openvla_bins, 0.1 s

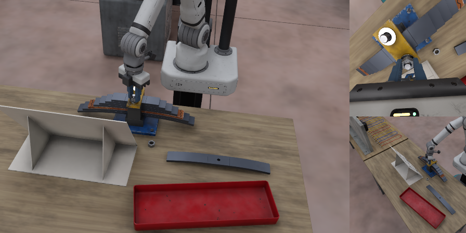R -151 -74 1416, -6 74 67, 78 45 -42, 24. Base. Camera 1059, 6 -74 -67

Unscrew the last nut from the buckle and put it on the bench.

128 128 128 131 99 101 0 128 128 128
